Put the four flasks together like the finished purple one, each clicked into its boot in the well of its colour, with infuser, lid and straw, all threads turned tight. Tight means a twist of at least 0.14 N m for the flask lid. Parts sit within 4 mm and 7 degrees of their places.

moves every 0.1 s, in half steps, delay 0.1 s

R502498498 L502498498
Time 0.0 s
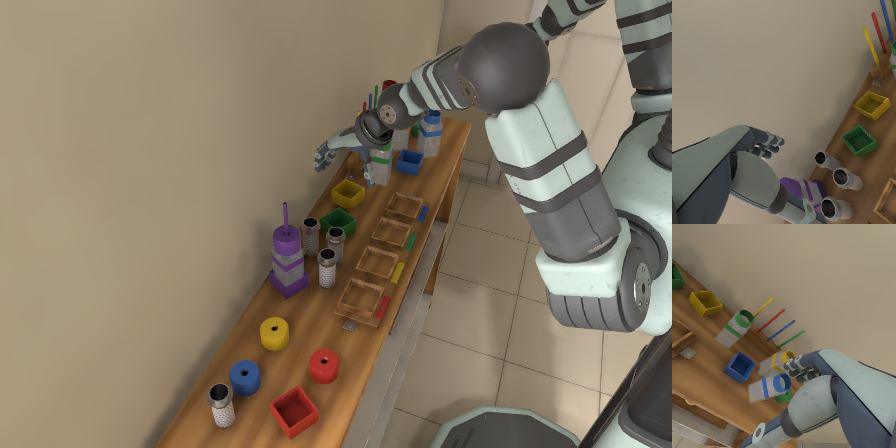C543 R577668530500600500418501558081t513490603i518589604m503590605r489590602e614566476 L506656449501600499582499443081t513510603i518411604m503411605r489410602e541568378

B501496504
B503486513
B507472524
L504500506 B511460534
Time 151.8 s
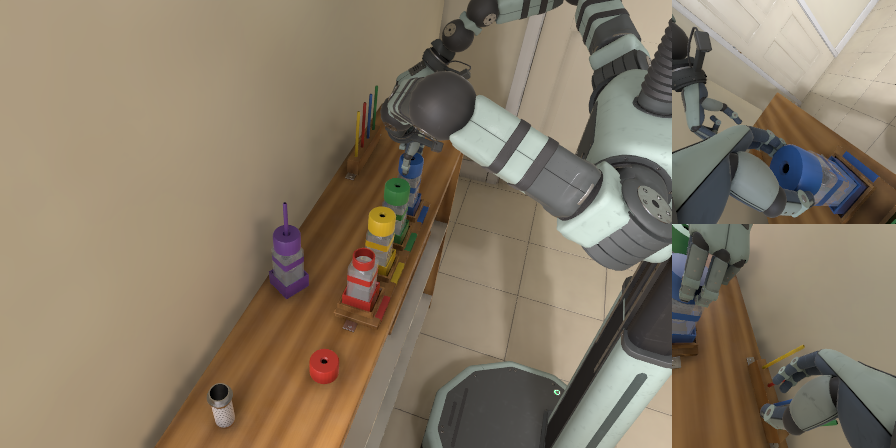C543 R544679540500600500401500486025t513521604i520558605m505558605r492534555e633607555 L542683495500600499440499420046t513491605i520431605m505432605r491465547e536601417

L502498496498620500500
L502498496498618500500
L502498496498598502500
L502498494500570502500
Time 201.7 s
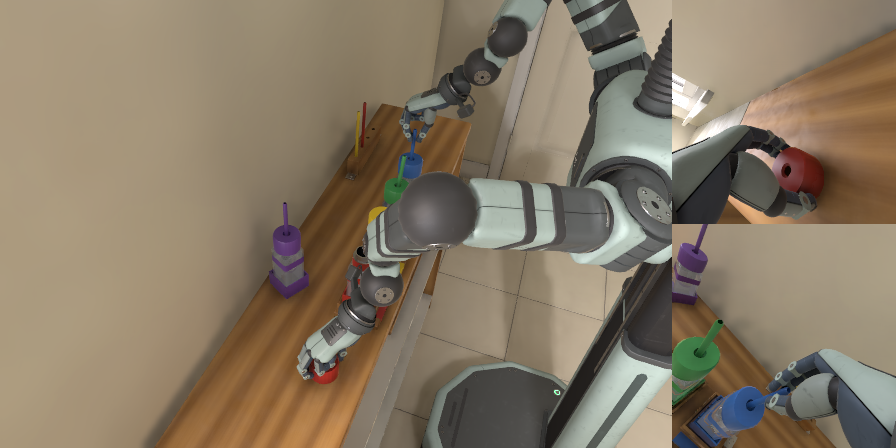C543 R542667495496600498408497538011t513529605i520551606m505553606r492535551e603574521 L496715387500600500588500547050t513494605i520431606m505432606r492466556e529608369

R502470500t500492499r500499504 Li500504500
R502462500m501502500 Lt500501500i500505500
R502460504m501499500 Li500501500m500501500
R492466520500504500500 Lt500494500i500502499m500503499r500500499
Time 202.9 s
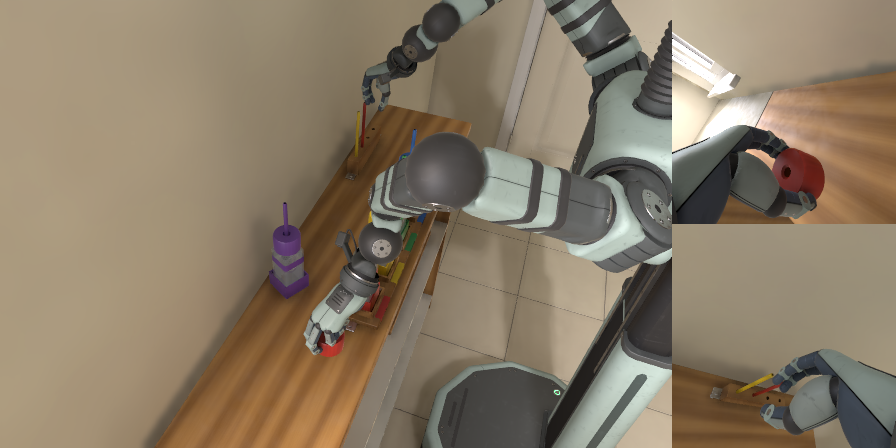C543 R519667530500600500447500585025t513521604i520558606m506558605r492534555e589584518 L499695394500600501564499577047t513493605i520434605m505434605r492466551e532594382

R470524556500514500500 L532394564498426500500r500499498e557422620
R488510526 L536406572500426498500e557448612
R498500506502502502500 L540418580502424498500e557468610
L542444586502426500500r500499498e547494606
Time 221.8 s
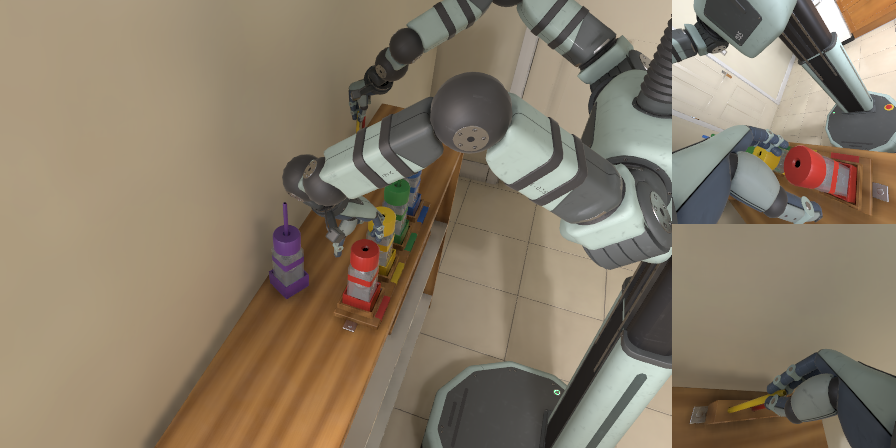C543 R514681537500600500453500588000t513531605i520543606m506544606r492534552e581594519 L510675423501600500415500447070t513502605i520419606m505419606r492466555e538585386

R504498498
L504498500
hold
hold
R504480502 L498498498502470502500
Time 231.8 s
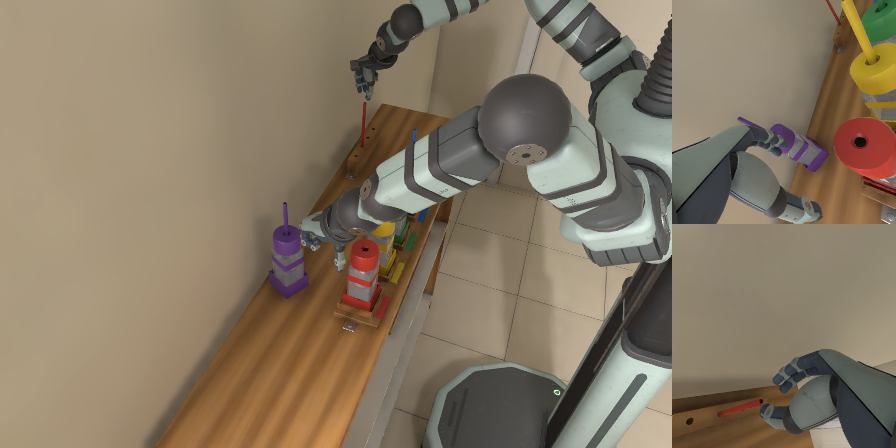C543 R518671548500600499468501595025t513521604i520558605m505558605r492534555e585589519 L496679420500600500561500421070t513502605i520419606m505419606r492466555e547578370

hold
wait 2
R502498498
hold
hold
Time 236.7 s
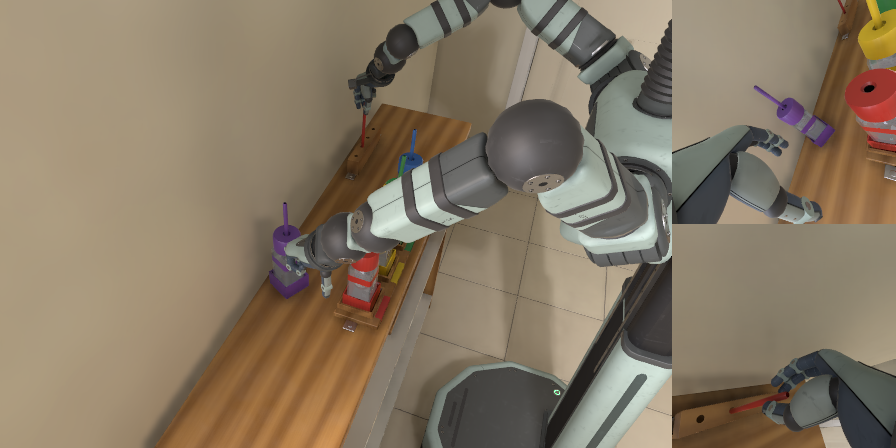C543 R518681548500600500469500595016t513525604i520554605m505553605r492534555e582595520 L490679406500600500562500422070t513502605i520419606m505419606r492466555e548580361

Rt500504500i500495500m500496500
Rt500505500m500495500
Ri500494500m500495500
Rt500504500i500494500m500495500
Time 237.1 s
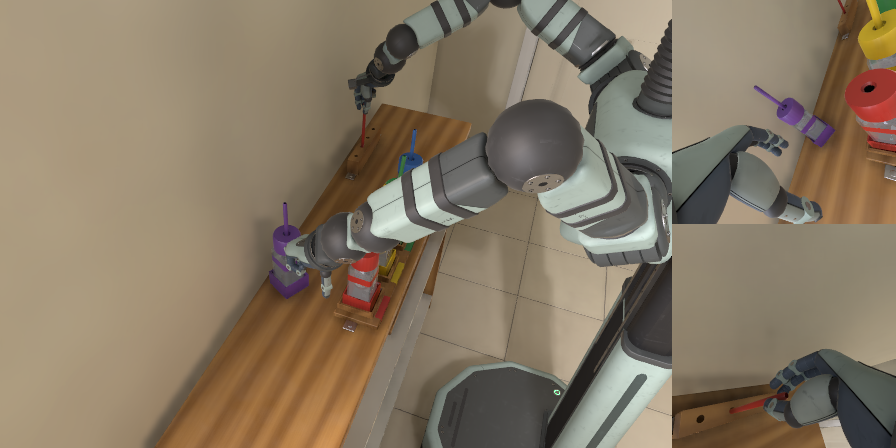C543 R518681548500600500469500595008t513529604i520549606m505549605r492534555e582595520 L490679406500600500562500422070t513502605i520419606m505419606r492466555e548580361

Rt500504500i500494500m500495500
Rt500504500i499494500m500494500
Rt500503499i499498499m500498499
Rt500504498i499499499m500499498r500500498
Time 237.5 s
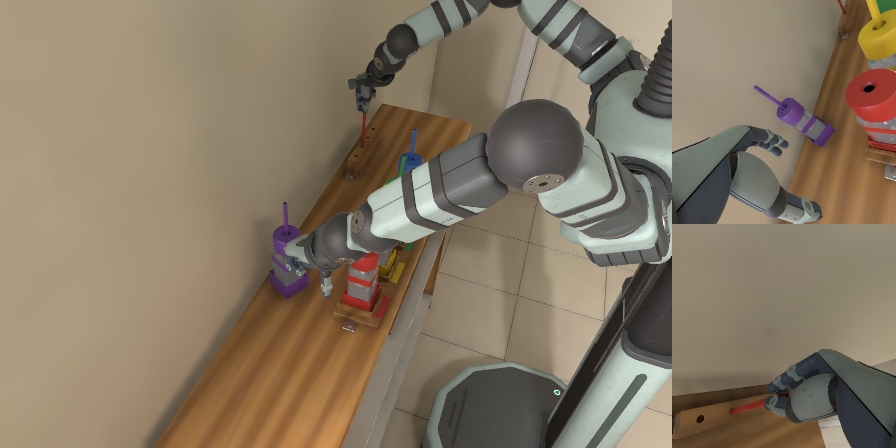C543 R518681548500600500469500595001t513531605i520542606m505546606r492534555e582595520 L490679406500600500562500422070t513502605i520419606m505419606r492466555e548580362

Ri500501499
Rt499507498i500499499m500495498r500500497
Rt499506499
hold
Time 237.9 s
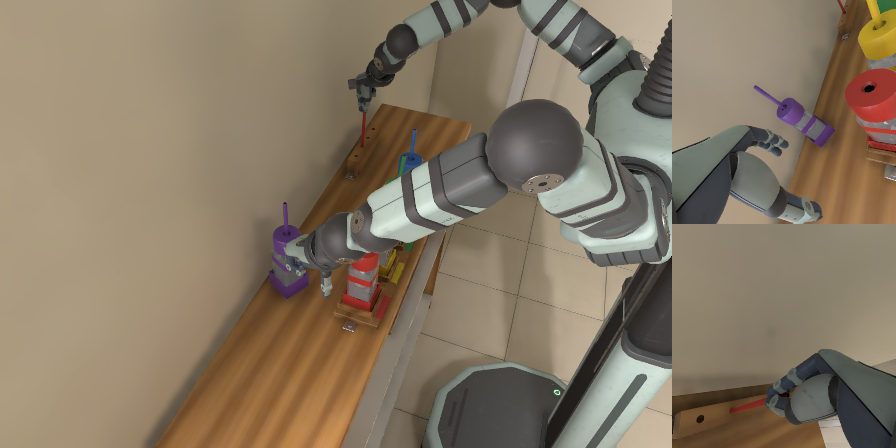C543 R518682548500600500469500595000t513531605i519539604m505546606r492534552e582595520 L490679406500600500562500422070t513502605i520419606m505419606r492466555e548580362

Rr500501499
Rt500503499m500498499
Rt500500499m500501500r500500501
Rr500499501
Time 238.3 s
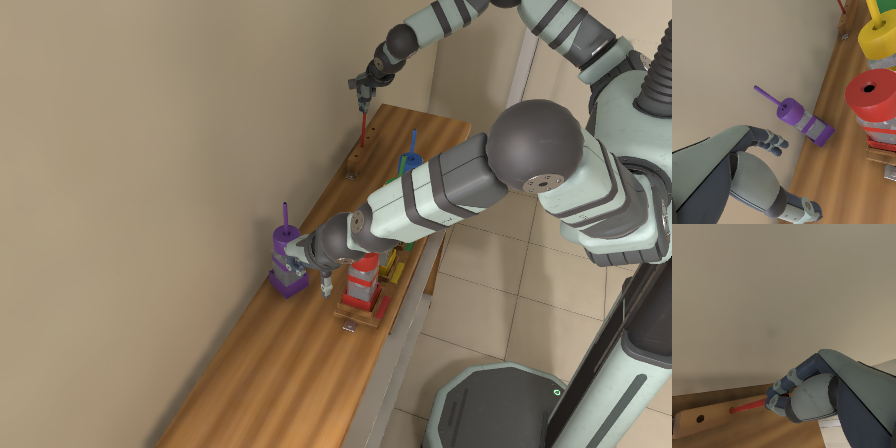C543 R518681548500600500469500595000t513530605i519538604m506547606r492535552e582595520 L490679406500600500562500422070t513502605i520419606m505419606r492466555e548580362

Rt500499500i500503501m500501500
Rm500501500
R506498502t500499500i501504502m500502500
R508498502t500496500i501508502m500505500
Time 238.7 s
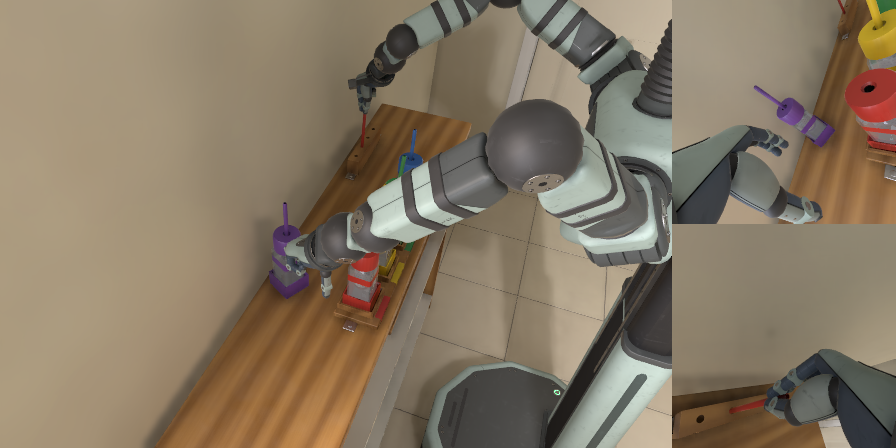C543 R518681548500600500469500595003t513529605i518539605m506548606r492534553e582595520 L490679406500600500562500422070t513502605i520419606m505419606r492466555e548580362

R508498502t500494500i501514502m500506500r500500501
Rt500496500i501512500m500504499r500500502
Rt500499500r500500502
Rr500500502
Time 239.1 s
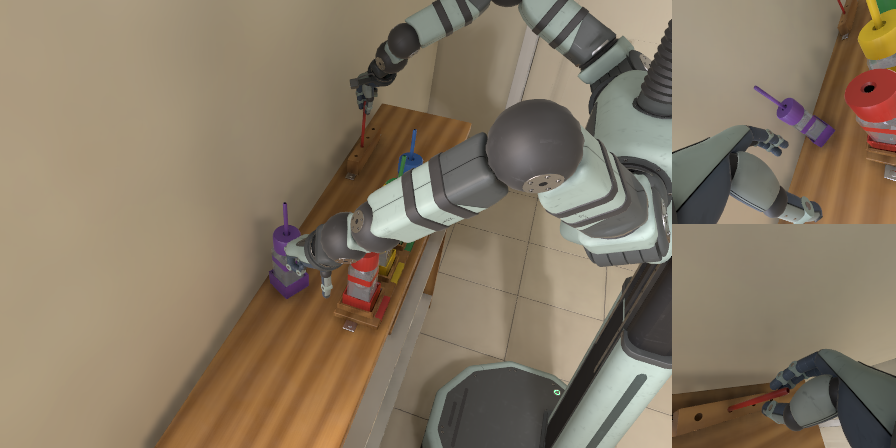C543 R519681548500600500469500595016t512524605i520552605m506553605r492534554e582595520 L490679406500600500562500422070t513502605i520419606m505419606r492466555e548580361

hold
hold
Rt500504500i500498500m500498500
Rt500506500i500495500m500496500
Rt500506500m500496500
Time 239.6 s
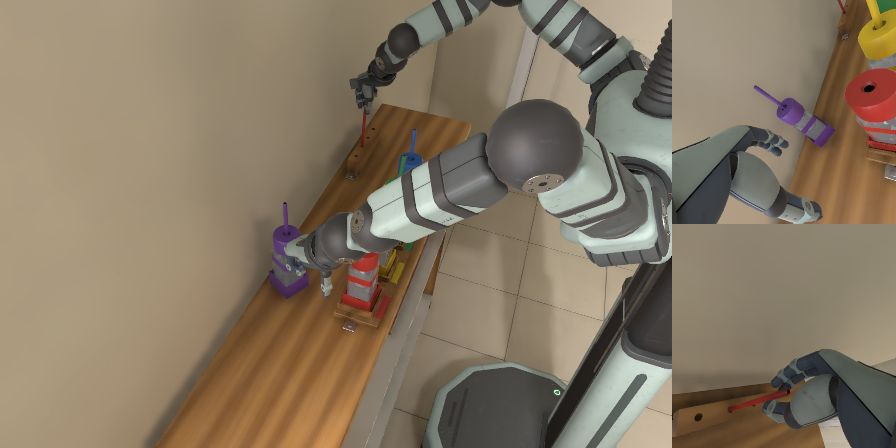C543 R519681548500600500469500595012t513528605i520551605m506552605r492534555e582595520 L490679406500600500562500422070t513502605i520419606m505419606r492466555e548580362

Rt500506500i500495500m500495500
Rt500506500i500495500m500495500
Rt500506500i500495500m500495500
Rt500502499i500496500m500499500
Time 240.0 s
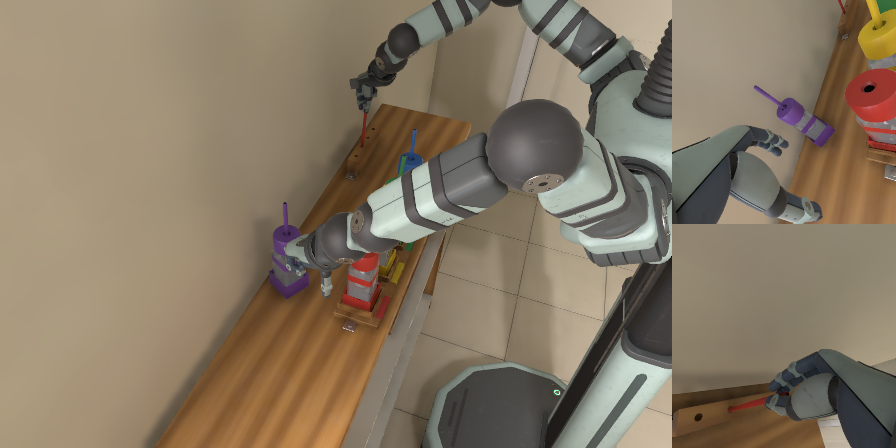C543 R519681548500600500469500595002t513532606i520545606m506548606r492534555e582595520 L490679406500600500562500422070t513502605i520419606m505419606r492466555e548580362

Rt500506497i499499499m499497498r500500499
Rr500500498
Rt500507498i500499499m499495498r500500497
Rm500495499
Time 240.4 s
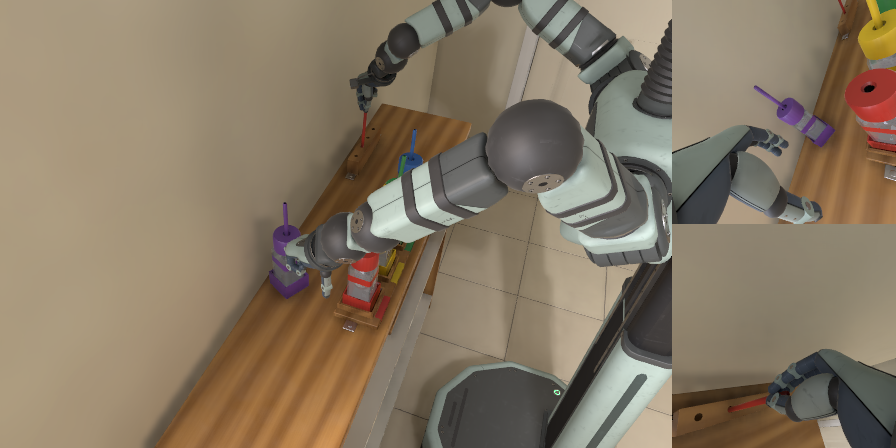C543 R519681548500600500469500595000t513534604i519544605m505548605r492534553e582595520 L490679406500600500562500422070t513502605i520419606m505419606r492466555e548580362

hold
Rt499506499r500501499
R504500500t499504499m500497499
Rt500501500i499500500m500499500r500500501
R502502502t500500499i500501500m500501500r500499501 L502498500
Rt500499500
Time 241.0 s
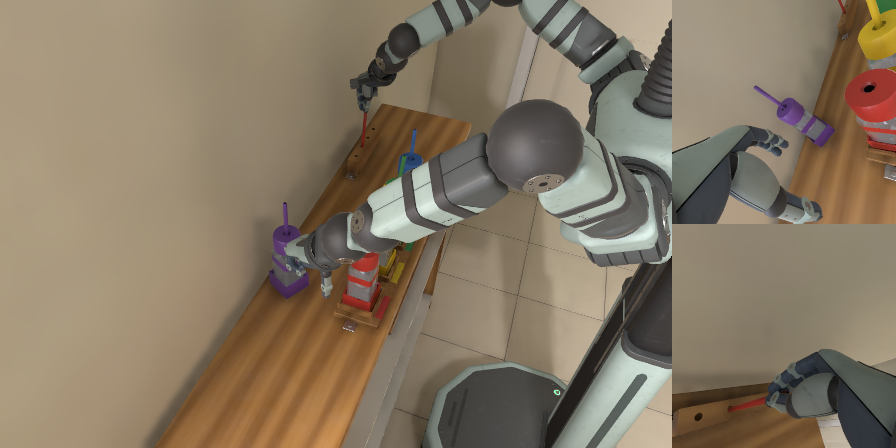C543 R519681548500600500469500595000t514533605i520544605m505548606r492534553e582595520 L490679406500600500562500422070t513502605i520419606m505419606r492466555e548580362

R504500500i500502500m500501499
R506498500t500498500i500502500m500501500
R506498502t499496499i500504500m499504499
R506498502t499492499i500507500m500507499r500500501
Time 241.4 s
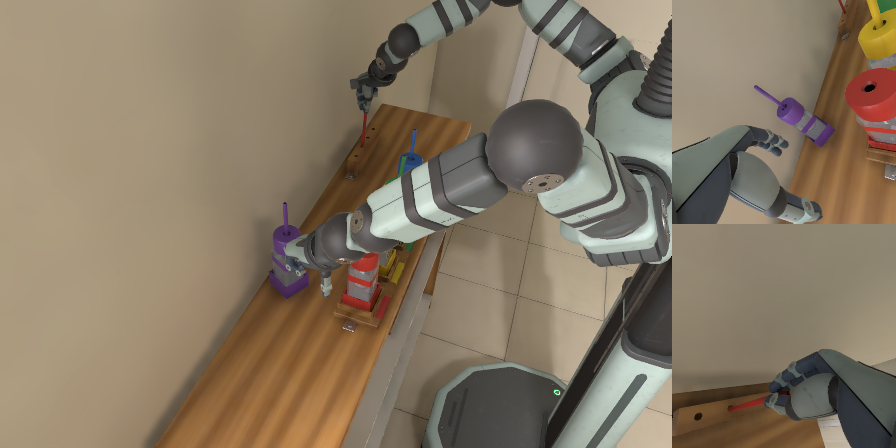C543 R519681548500600500469500595005t514531605i520546605m505551606r492533553e582594521 L490679406500600500562500422070t513502605i520419606m505419606r492466555e548580361

R506498502t499494500i500507501m500504500r500500502
Rm500501500
Rm500499500
R504500500i500501500r500500501
hold
Rt500504500i500497500m500497500
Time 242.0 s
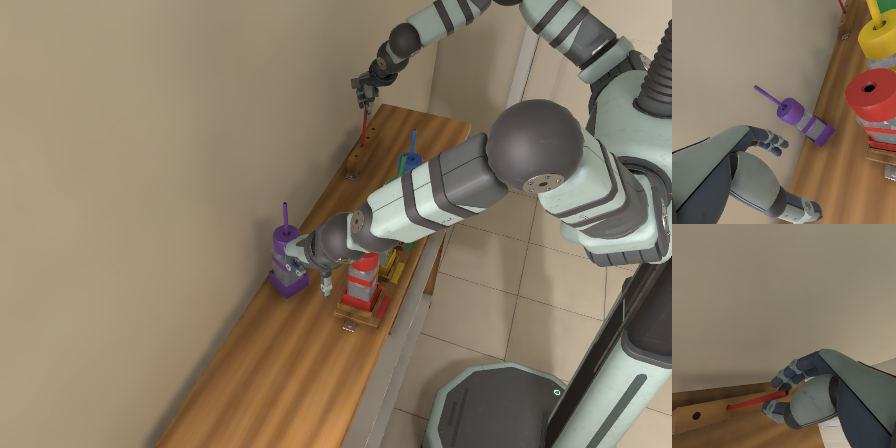C543 R519682548500600500469500595017t513525605i520553605m505554605r492533555e583594521 L490679406500600500562500422070t513502605i520419606m505419606r492466555e548580361

Rt500506500i500495500m500495500
Rt500506500i500495500m500495500
Rt500506500i500494500m500495500
Rt500506500i500494500m500495500
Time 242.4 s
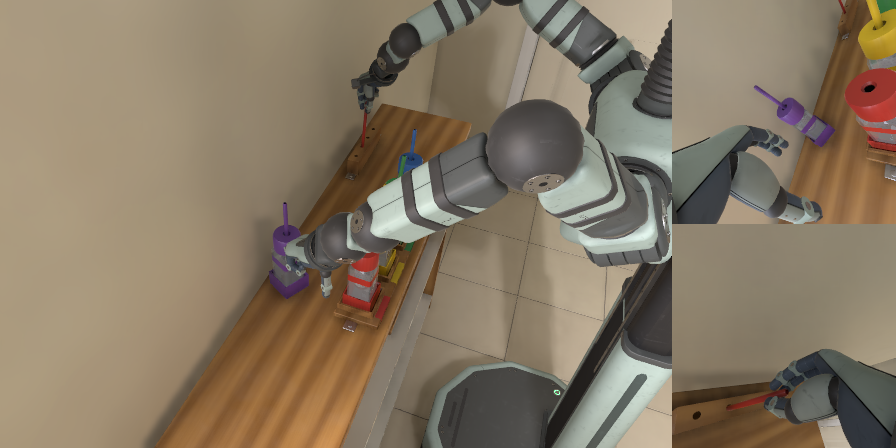C543 R519682548500600500469500595005t513531605i520548606m505549605r492533555e583594521 L490679406500600500562500422070t513502605i520419606m505419606r492466555e548580361

Rt500506500i500494500m500495500
Rt500503499i500498499m500499499
Rt500506497i499498498m500498498r500501499
Rr500500498
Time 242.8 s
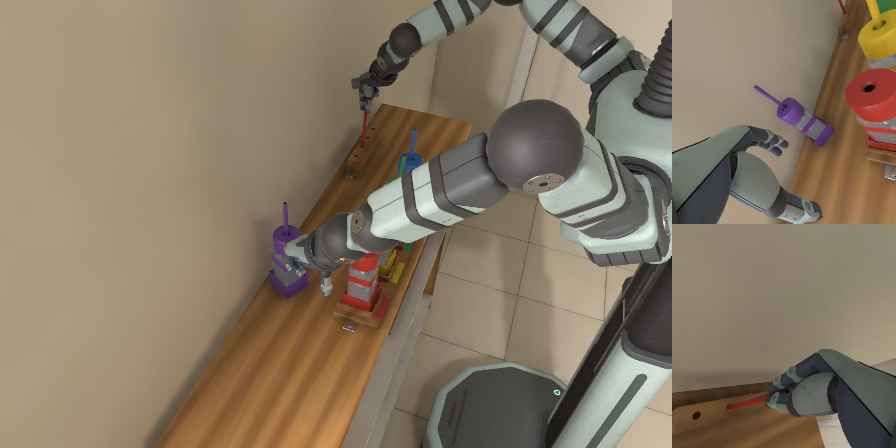C543 R520681548500600500469500595000t513533605i520544606m505547606r492534555e583594521 L490679406500600500562500422070t513502605i520419606m505419606r492466555e548580361

Rr500500497
Ri500499499
hold
Rr500501499
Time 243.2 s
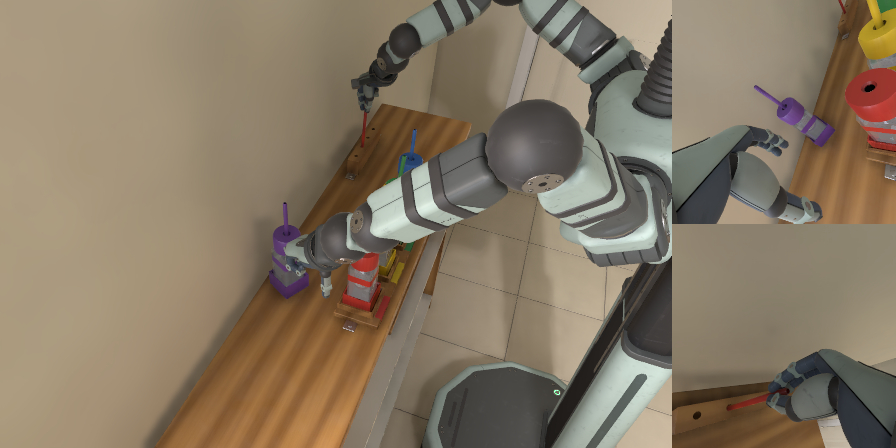C543 R519682548500600500469500595000t513534604i520545605m505547605r492534552e583594521 L490679406500600500562500422070t513502605i520419606m505419606r492466555e548580361

hold
hold
R504496502
hold
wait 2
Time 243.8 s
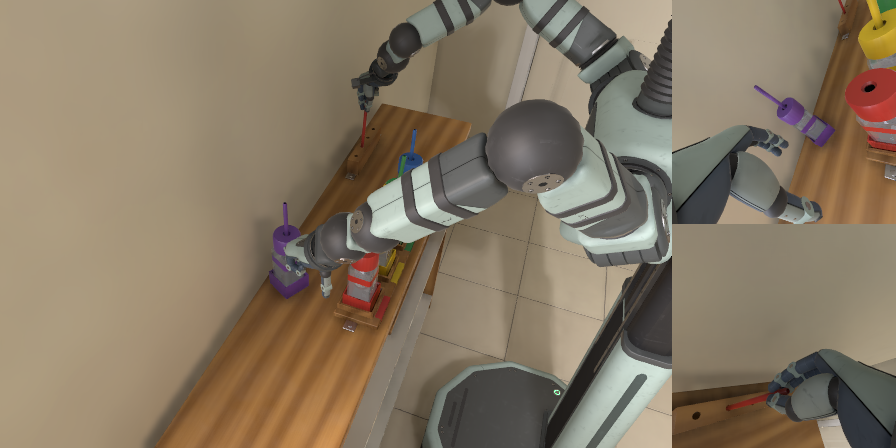C543 R520681548500600500469500595000t513534604i520545605m505547605r492535551e583594521 L490679406500600500562500422070t513502605i520419606m505419606r492466555e548580361

Re496512506
Re498518514
Re500520518
R504488500
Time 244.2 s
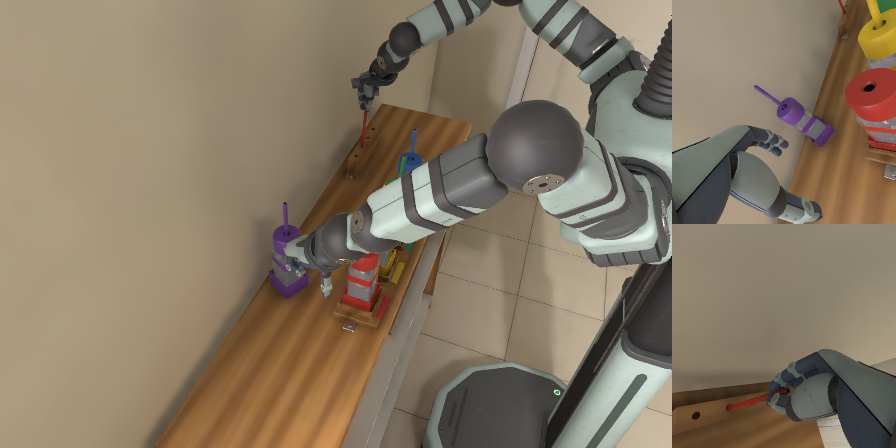C543 R520681548500600500469500595000t513534604i520545605m505547605r492535551e583596524 L490679406500600500562500422070t513502605i520419606m505419606r492466555e548580361

R506470500 L504498500
R504454500
R504450498e508484496
R502456490502496500500e506486494 L504498500
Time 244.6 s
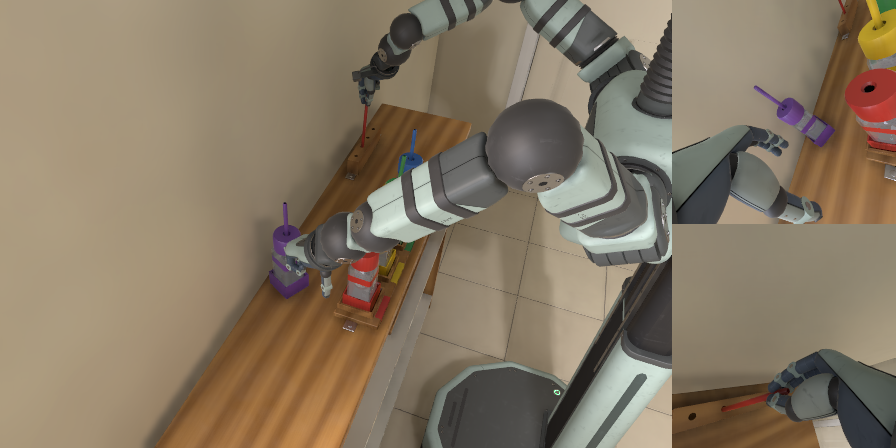C543 R520675549500600500469500595000t513534604i520545605m505547605r492535551e586593524 L490679406500600500562500422070t513502605i520419606m505419606r492466555e548580361

R500464474502490500500
R496464448502476500500
R492462416502462500500
R489458396500452500500
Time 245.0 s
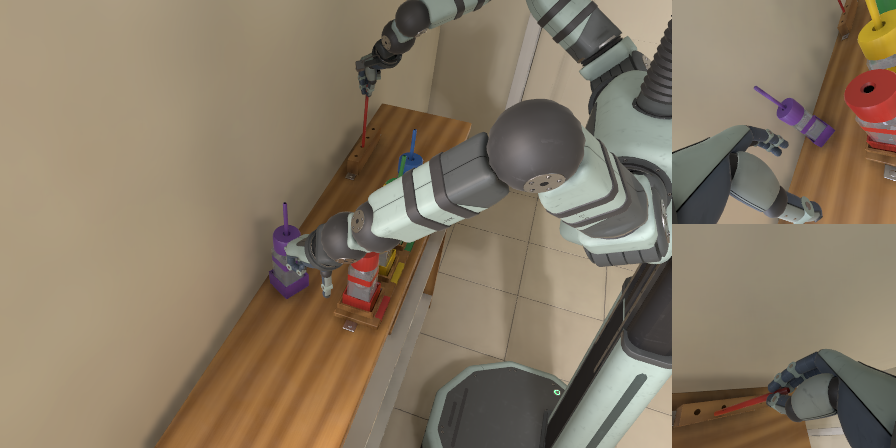C543 R519666540500600501457499590000t513534604i520545605m505547605r492535551e589586521 L490679406500600500562500422070t513502605i520419606m505419606r492466555e548580361

R491458388502446500500
R491462388502444502500
R491466386500442502500
R491466388500442502500e510484490
